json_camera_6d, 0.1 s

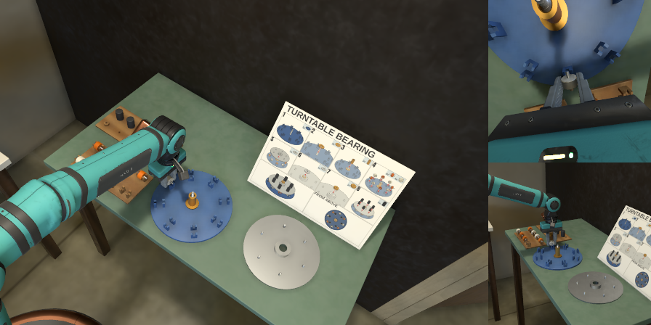R -238 54 1169, -14 57 81, -61 60 -53, 27. Camera 1847, 14 -58 -81
{"arm": {"position": [-0.238, 0.054, 1.169], "rotation": [0.782, 0.564, -0.264, -0.607, 0.596, -0.525], "gripper": 0.027}}

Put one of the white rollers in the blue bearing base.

{"arm": {"position": [-0.238, 0.057, 1.175], "rotation": [0.782, 0.564, -0.264, -0.607, 0.596, -0.526], "gripper": 0.000}}
